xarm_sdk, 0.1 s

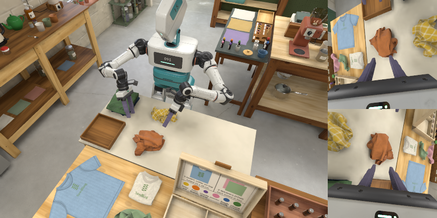R 550 -108 1000, 35 32 -88, 93 1 37, 50. L 539 127 1000, 36 -30 -88, -93 -2 -37, 50. Base. Camera 1251 363 2018, -61 -21 -76, -33 94 0
right.set_servo_cartesian([550.3, -108.0, 1000.2, 157.1, -17.0, 97.7])
right.set_gripper_position(329)
left.set_servo_cartesian([539.3, 127.4, 1000.1, -157.0, -16.6, -95.9])
left.set_gripper_position(330)
base.move(0.0, 0.0, 0.0)

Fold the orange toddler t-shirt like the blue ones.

right.set_servo_cartesian([550.4, -108.2, 1000.1, 157.1, -16.9, 97.7])
left.set_servo_cartesian([540.9, 127.6, 996.2, -157.9, -16.5, -95.7])
base.move(0.1, 0.0, 0.0)
